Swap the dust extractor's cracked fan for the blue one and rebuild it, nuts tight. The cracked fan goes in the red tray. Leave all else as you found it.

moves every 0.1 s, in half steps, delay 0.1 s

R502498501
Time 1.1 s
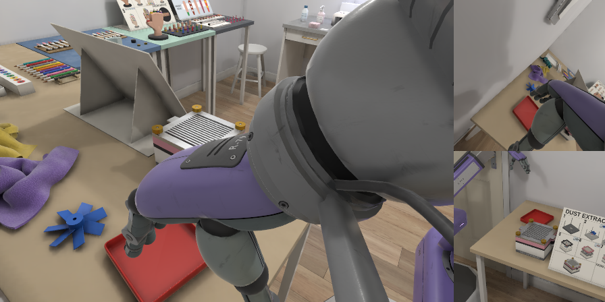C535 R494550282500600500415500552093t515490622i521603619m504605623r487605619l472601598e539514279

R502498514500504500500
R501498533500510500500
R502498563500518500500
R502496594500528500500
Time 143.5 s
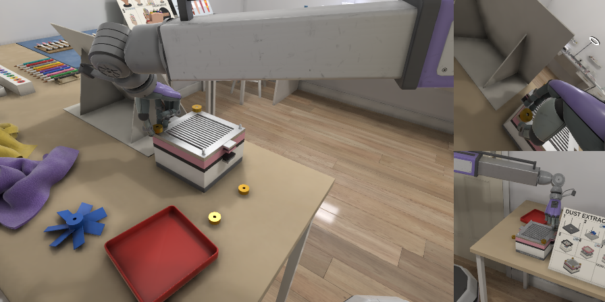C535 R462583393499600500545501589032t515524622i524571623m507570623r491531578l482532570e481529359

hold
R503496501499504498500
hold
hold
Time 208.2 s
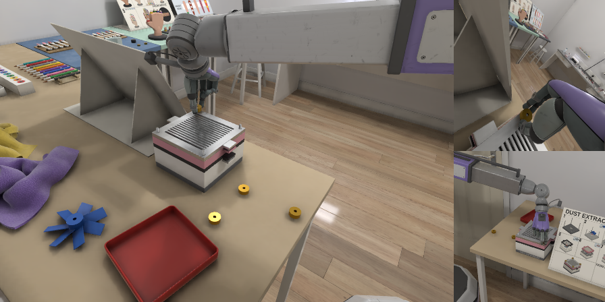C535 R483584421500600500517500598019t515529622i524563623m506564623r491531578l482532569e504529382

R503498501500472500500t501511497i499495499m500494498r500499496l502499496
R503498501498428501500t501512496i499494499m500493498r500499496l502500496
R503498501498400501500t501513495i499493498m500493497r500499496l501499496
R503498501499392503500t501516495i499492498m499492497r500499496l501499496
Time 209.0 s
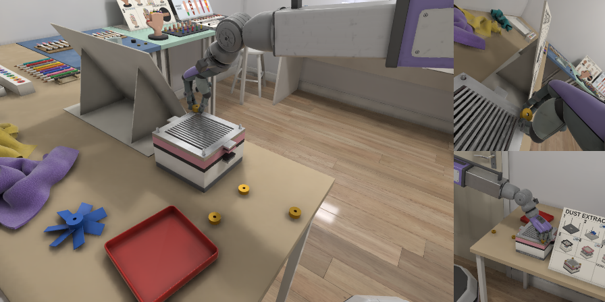C535 R483584421501600500421501561017t516531621i523562623m505563622r492528569l484530559e526529392

Rr500500496
hold
hold
R503496501500504500500t499510497i499495499m500495498r500500499
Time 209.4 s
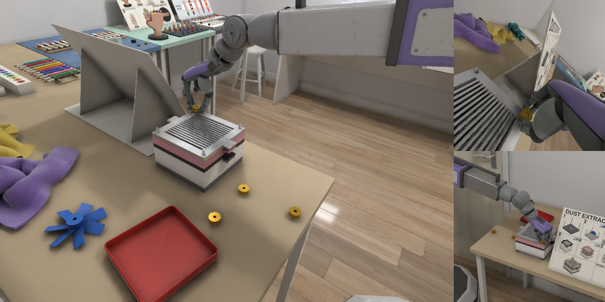C535 R483584421500600500414500551017t516531622i523562622m506563622r492528566l483531557e529529395

R503494501500514500500t500501500i500499500m500499500r500500501
R503494501500546500500t500499500i500501500m500501500
R503496501500580500500
R503498501500602500500t500499500i500501500m500501500
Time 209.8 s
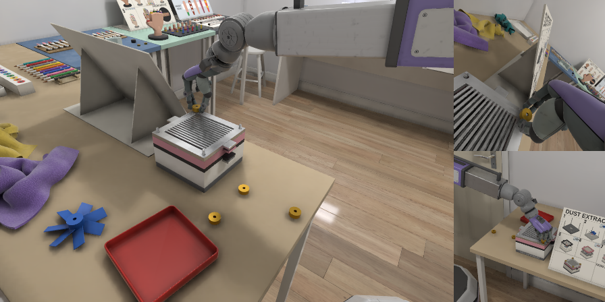C535 R483583421500600499434501575021t516529622i524564623m506565623r492528567l483531557e525529389

R501498502502608499500
R500498500502606499500t500496500i499503500m500504500
R500498500502602499500t501496500
R500498500503568498500l500500501
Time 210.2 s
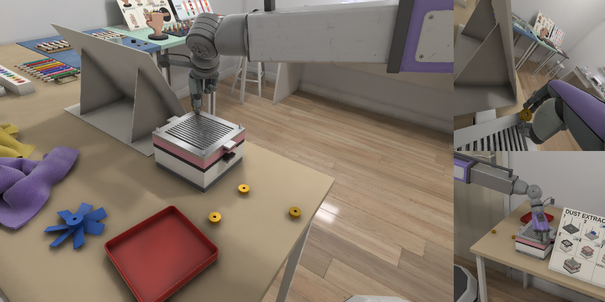C535 R483583421499600499496501600025t516526622i523566623m506567623r492528567l483531557e513529383

R500498500502528496500t500499500i500502500m500502500r500501504l499500506
Rt499500500i501502500m500502500r500501506l499500505
Rl499500509
R503498501500500500500t499502500i501499500m500498500r499503508l500501510
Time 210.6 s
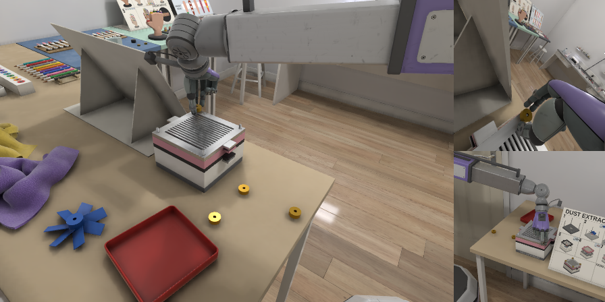C535 R483583421500600500517500598030t516524622i523569623m506570623r492529571l482531562e504529382

Rt499506500i500495500m500495500
hold
Rt500505500i500495500m501495500
Rt500499500i500495500m501495500
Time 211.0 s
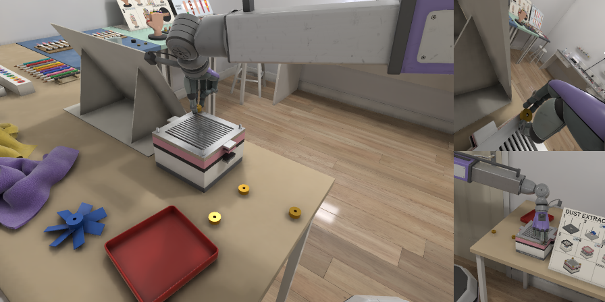C535 R483583421500600500518500598022t515528622i524565623m506565623r491532579l482532570e504529382

Rt500499500i500495499m500495500
Rt500504499i500498500m500498499
Rt501514496i499496499m499496498r500499496l500500498
Rt502522492i498493498m499492496l501499496
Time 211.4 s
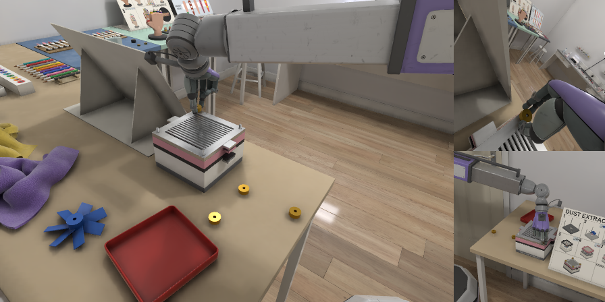C535 R483583421500600500518500598020t515528622i524563623m506563623r491532579l482532570e504529382

Rt503523491i498490497m499490495r500499496l502499496
R503498501500496500500t502519493i498491498m500491496r500499496l502500496
R503498501498460501500t502514495i499493498m500493497r500499496l502500496
R503498501498418501500r500499496l501499496
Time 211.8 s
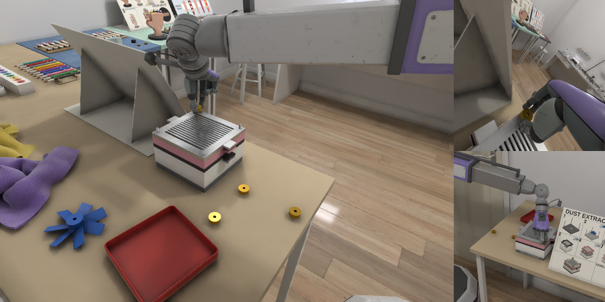C535 R483584421501600500513500599017t515531622i524562623m506563622r491531575l483531565e505529382

R504498500500396500500t502516495i499493498r500499496l501499496
R503498501501390502500t501518494i499491498m500492497r500499496l500499496
R503498501499394503500t500519493i498490498m500491497r500499496
R503496501499400503500t500520492i498489497m500490496r500499496l500500498
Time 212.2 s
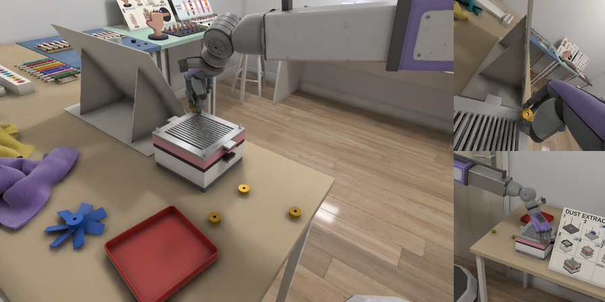C535 R483584421501600500442501581017t516531622i524563623m505563622r491529570l484530560e521529386

R501496502499430503500r500499496
R501496502499468503500r500500496l500501499
hold
hold
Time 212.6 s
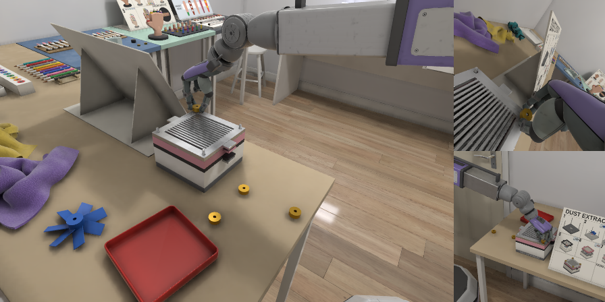C535 R483583421500600500414500551016t516531622i524562623m505562622r492529566l483530557e529529395

R501496502500504500500t499515494i499492498m500493497r500500497
R501494502500514500500t499507498i499497499m500497499r500500499
R503496501500546500500t500501500i499500500m500501500r500500501
R503496501500580500500t501500500i500501500r500500501
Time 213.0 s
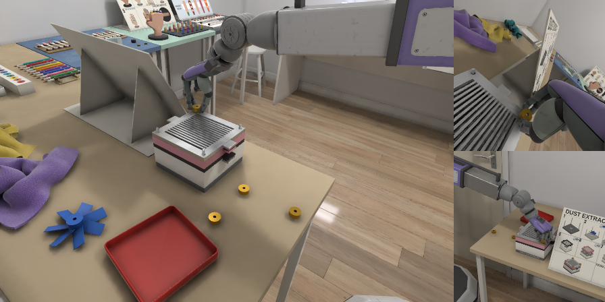C535 R483583421501600500419501558018t516530622i524563623m505563623r492529566l483531557e529529395

R503496501500600500500t501500500m500501500
R501498502503606501500t500499500i500501500
R500498500502606499500t500499500i500501500m500502500
R500498500502604499500t501496499i500505500m500505500r500500502l500500502
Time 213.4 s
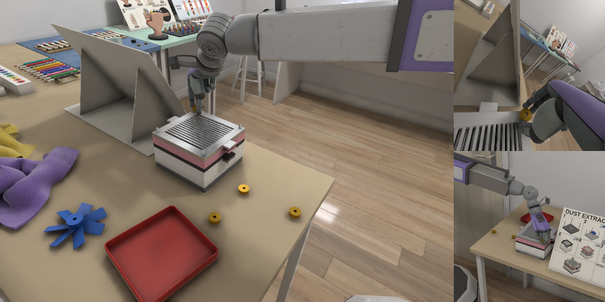C535 R483583421500600499477501597022t516527622i524565623m505564623r492529567l483531557e518529384

R500498500502568499500t500496499m500506500r500500504l499501505
R502500499501528497500t499497500i499504500m501504500r500500505l500500505
Rt499499500m501502500r500500505l500501509
Rr500502507l500501508
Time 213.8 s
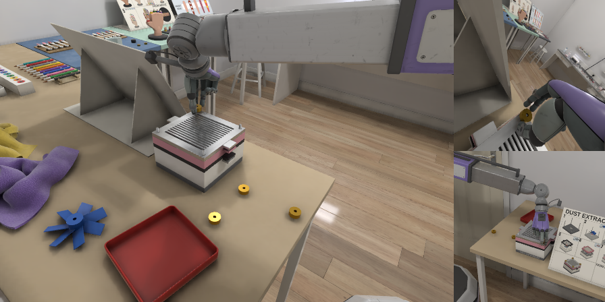C535 R483583421500600500518500598031t516524622i524569623m506570623r492529571l483531562e505529382

Ri500501500
Rr499502503
Rt500503500i500497500m500497500l500501503
Rt500504500i500496500m500495500
Rt500504500i500496500
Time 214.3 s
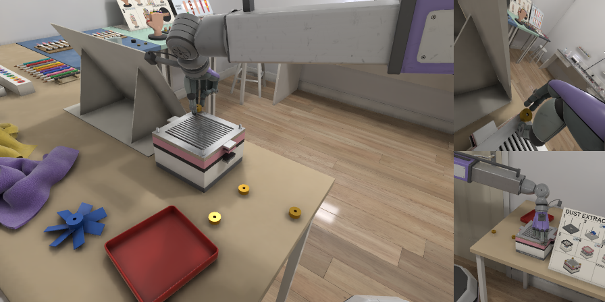C535 R483583421500600500518500598030t515525622i523570623m506570623r491531578l482532569e504529382

Rt500504500i500496500m500495500l500500501
Ri500496500m500495500
Rt499499500i500495500m500495500
Ri500497500m500501500
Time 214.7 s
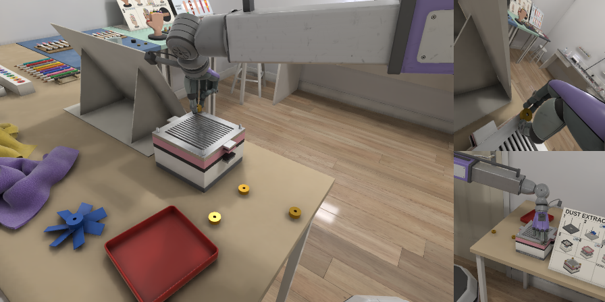C535 R483583421500600500518500598021t516528622i524565623m506564623r491531579l482532570e504529382

Rt500507498i500497499m500497498r500500498l501500500
Rt501516495i499493498m499493496r501499496l501499497
Rm499492497l502499496
R502496499500478500500i499493498r500499496
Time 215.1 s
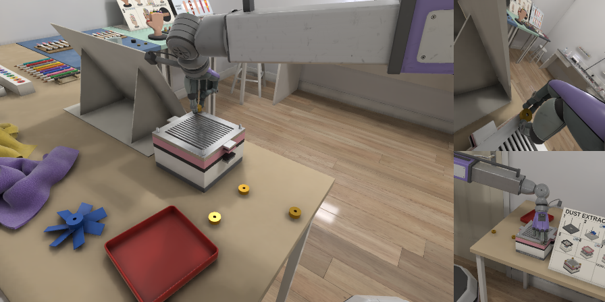C535 R483584421500600500518500598019t515529621i524563623m506563622r491531578l482532569e504529382

R503496501500436500500t502513496r500499496l502500496
R503498501498404501500r500499496l501499496
R502498499499394503500t501515495i498492498r500499496l501499496
R503496501499392503500t500517494i498491498m500492497r500499496l501499496
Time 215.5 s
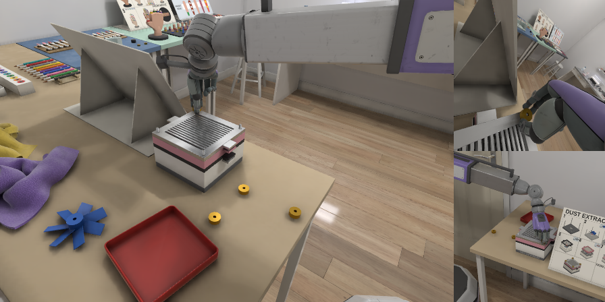C535 R483584421501600499478501598017t516530621i524563622m505562622r492530573l484531564e514529383

R503496501499394503500t500518493i498490497m500491496r500499496
R503496501500410504500i498489497r500499496l500500497
R501496502500448504500r500499496
Rr500499496
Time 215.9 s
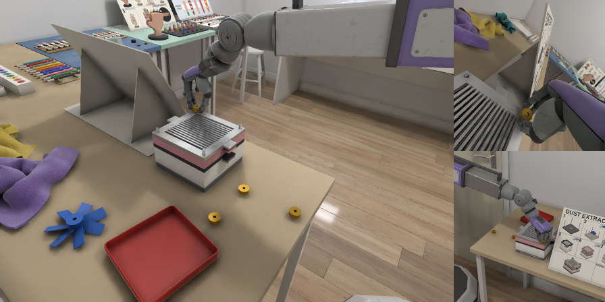C535 R483584421501600500418501558017t516531621i523563622m505562622r492529569l484530560e528529394

Rr500500496l500501499
Rt499517494i499490498m501492497
R503496501t499510497i499494499m501496499r500500499
R503494501500504500500t500502500i500499500m500499500r500500501l500500501
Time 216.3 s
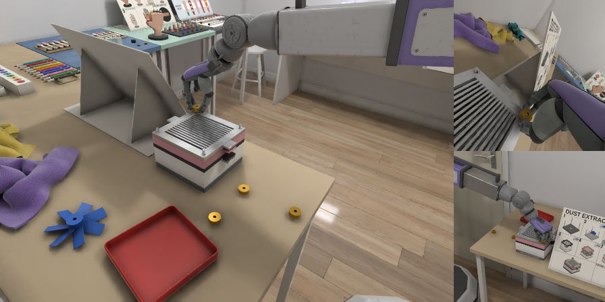C535 R483584421500600500414500551017t516530621i523563623m505561622r492528565l483531557e529529396

R503494501500520500500t500499500i499500500m499500500
R502496499500554500500i499500499m499500499l500499501
R502496499500586500500t500500499i499501499m500501499
R502498499500602500500t500500499
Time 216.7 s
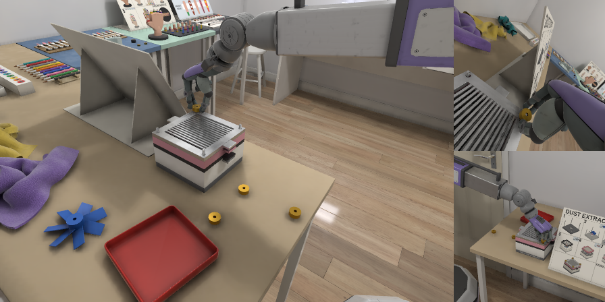C535 R483583421500600500425500566021t516528622i523564623m505563623r492528567l483530558e527529392

R501498502502606499500t501497500i500504500m500503500
R501498502502608499500m500503500
R500498500503598498500i500503500m500503500r500500501l501500501
R502498499503562498500t499499500m500504500r500501504l500501504
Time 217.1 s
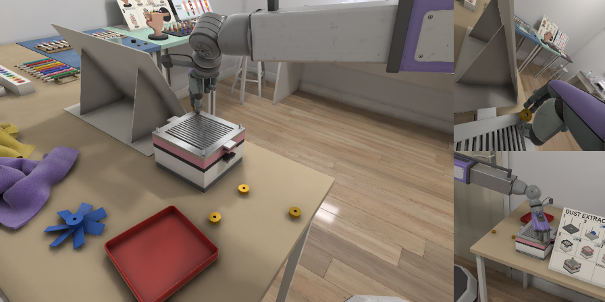C535 R483583421499600499490501600026t516526621i523568622m505566622r492528567l483530558e512529383

R502498499501522497500i501501500m501503500r499501506l500501505
Ri501502501l499502509
Rt499499501
Rt500501501m500499501r500502506l500502507
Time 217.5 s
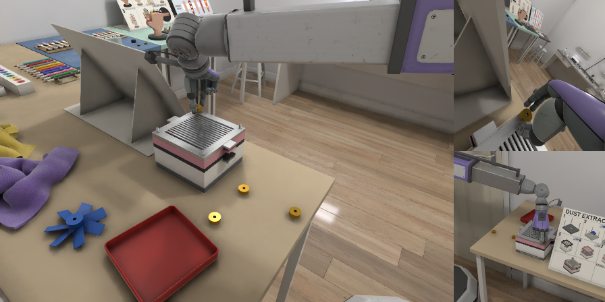C535 R483583421500600500518500598029t515525621i524569623m506570622r492529572l483531563e504529382

Rt500504501i500497500m500496501l500501505
Rt500505500i500493500
Rt500506500i500493500m500495500
Rt500501499i500493499m500494499
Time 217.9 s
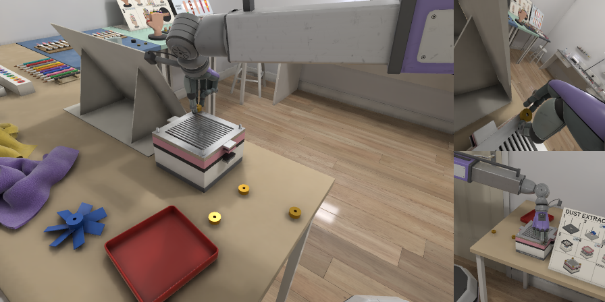C535 R483583421500600500517500598025t515528622i524568623m506567623r492531578l482532570e504529382

Ri500494499m500494500
Rt500502499i500499500m500499500
Rt501512497i499497499m500497498r500500498l501500499
Rt502520494i498493498m500493496r500499496l501499496
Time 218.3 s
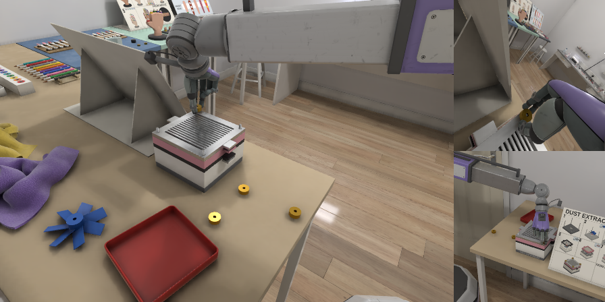C535 R483583421500600500517500598020t515527622i524562623m506563624r492531579l482532570e504529382

Rt502523491i498490497m499490495l502499496
R503498501500490500500t502521492r500499496l502499496
R503498501500452500500t501521492i498490498r500499496l502500496
R504498502498412501500m500490496r500499496l501499496
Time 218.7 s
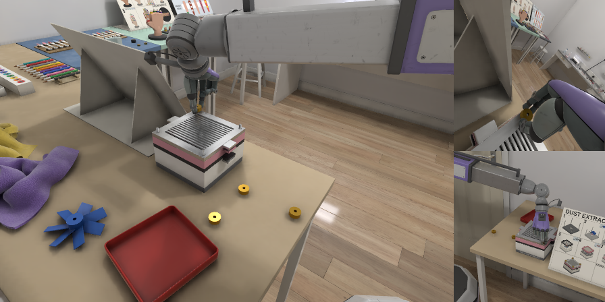C535 R483583421501600500515500599017t516531622i524562623m506563622r492530575l483531566e505529382

R504498500498394501500r500499496l501499496
R505498501499392503500r500499496l500499496
R504498502499394503500
R504498502499402503500r500499496
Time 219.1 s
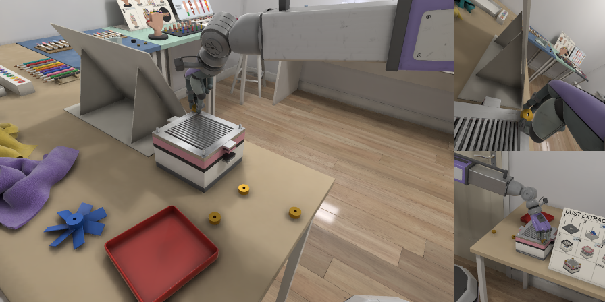C535 R483583421501600499447501585017t516531622i523562623m506563622r492529571l484530561e522529387

R504496502502436503500r500499496l500501498
hold
Rt500521492r500500496
R502498503498500501500
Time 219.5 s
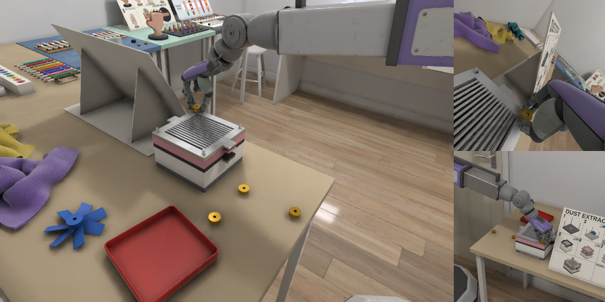C535 R483583421500600501414500551017t516530622i523562623m506563622r492528567l483530558e529529395

hold
hold
R501496502500504500500t499517494i499492498m500493497
R501496502500514500500t500506498i500497499m500497499r500500499
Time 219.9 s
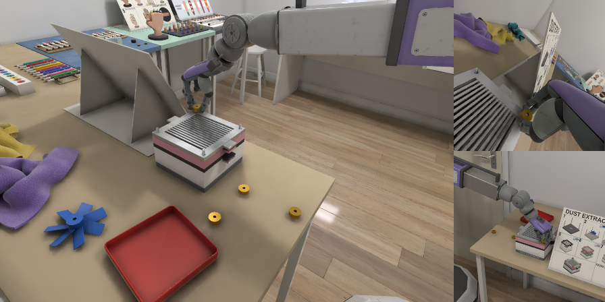C535 R483583421500600500414500551017t516530622i523562623m506563622r492528565l483531557e529529395

R504496502500546500500t500499500i500501500m500501500r500500501
R504496502500580500500r500500501
R503498501500600500500i499501500r500500499
R500498500502606499500t500499500i499501500m500501500r500500499
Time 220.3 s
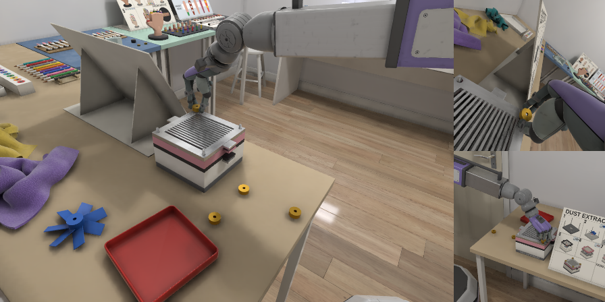C535 R483583421500600499435501576021t516529622i524564623m506565623r492528566l483531557e525528389

R500498500502606499500t500498500i499502500m500502500
R500498500502604499500t500494500i500507500m500506500r500500503l500500502
R502498499502568499500i500506500m500505500l500499505
Rt500497500i501504500r499502507l499500508
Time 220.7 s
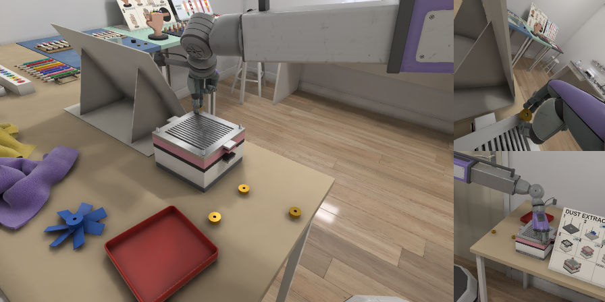C535 R483583421499600499506501600026t516526622i523567623m506567623r492528567l483531558e508529382

R502498499501504497500t499500500r499502506l499500505
Rt499501500l500501504
Rt499503500i500497500m500499500r500502505l500502507
Rt500506500i500494500m500496500
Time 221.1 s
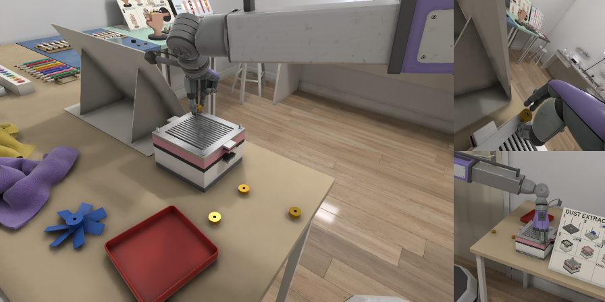C535 R483583421500600501517500598032t515523622i524571623m506570623r491530574l482531564e504529382

Ri500494500
Rt500505500i500493499m500496500
Rt500505500i500493499m500496500
Rt500500499m500496500
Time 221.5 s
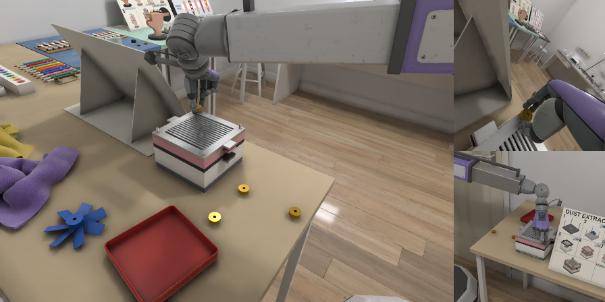C535 R483583421500600500517500598021t515529622i524563623m506566623r492531578l482532570e504529382

Ri500501500m500495500
Rt500508498i499498500m500498499r500500499
Rt501517495i498495499m500495498r500499496l501500497
Rt502518494i498493498m500494497l501499496
R503498501500496500500t501516495r500499496l502499496
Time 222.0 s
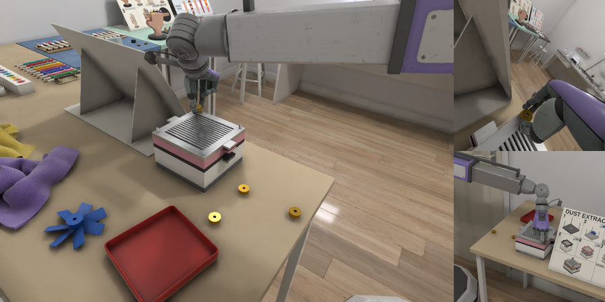C535 R483583421500600500517500599018t515530622i523562623m506564623r492531577l482532569e504529382

R504498502498460501500i499492498m500492497r500499496l502499496
R504498502498418501500r500499496l501499496
R504498500500394500500t501517494r500499496l501499496
R504498500501390502500t501519493i499491498m499492497r500499496l501499496
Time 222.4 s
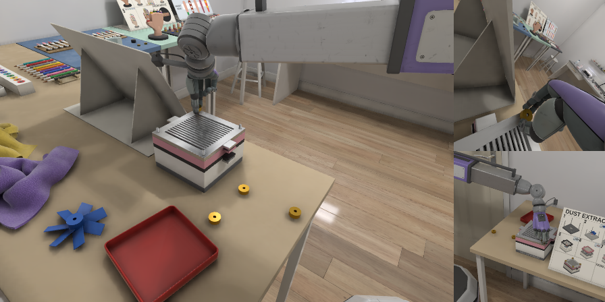C535 R483583421500600499488501599017t516530622i523562623m506563623r492530573l484531564e512529383

R503498501499394503500t501521492i499490497m499491496r500499496
R504498502499398503500i498489497m499490496r500499496l500500498
R502496503499428503500r500499496
R502496503500466504500t500521492m500490496r500499496l500501499
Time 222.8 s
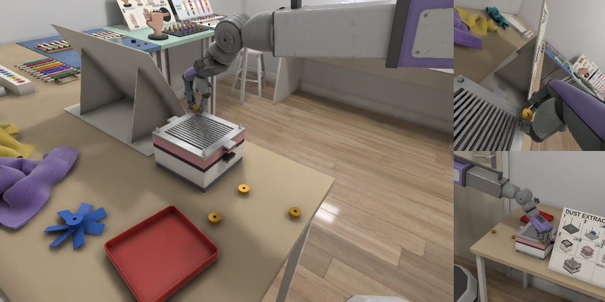C535 R483583421501600500422501563017t516531622i524562623m506563622r492529569l484530560e527529392

hold
hold
R501496502500504500500t499519493i499490498m500492497r500500498l500501499
R501496502500514500500t499509497i499496499m500496498r500500499
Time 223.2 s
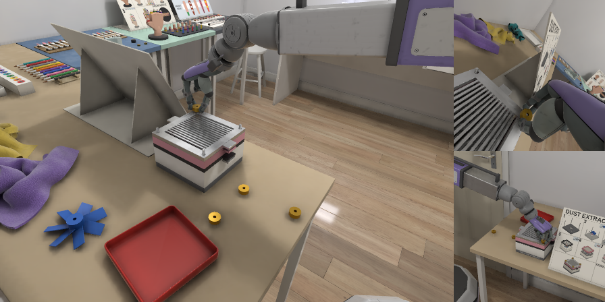C535 R483583421500600500414500551017t517531622i523562623m506563622r492528566l483530558e529529395

R501496502499548498500t500499500i499500500m499500500r500500501l500500501
R503496501499582498500i500501500m500501500r500500501l500499501
R503496501500600500500i500501500
R503498501503604501500t500499500i500501500m500501500
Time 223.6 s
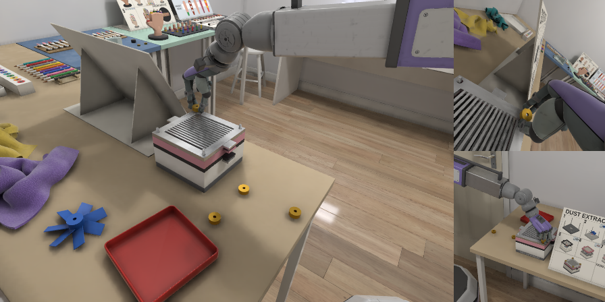C535 R483583421501600499435501576020t517529622i523563623m505564623r492528567l483531558e525528389

R501498502503608498500t500498500i500502500m500501500
R501498502503604498500t500495500i500507500m500505500r500500502l500500502
R500498500502568499500t500495500i500506500r500500503l500499505
Rt499497500r499503506l500501508
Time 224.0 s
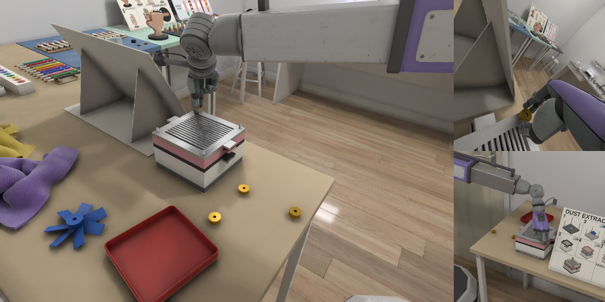C535 R483583421499600500512500599028t516525622i524568624m506568623r492528568l483530559e505529382

Rt499499500i500501499r499502506l500501506
Rt499501500r499502505l500501504
Rm501501500r500501503l500501502
Rr500501503l500501502
